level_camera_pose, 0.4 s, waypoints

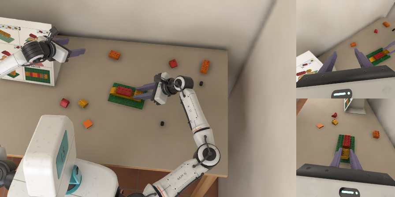R -9 1468 749, -69 70 19, 26 0 97, 30. L -273 1296 876, 40 72 58, 83 -1 -56, 74. Base. Camera 1520, 2 90 44, 100 -2 0
R498867437431570519526500597030 L432824469540572558583499444074 B500500500

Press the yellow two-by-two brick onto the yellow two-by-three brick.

R498870437432571518526500597000
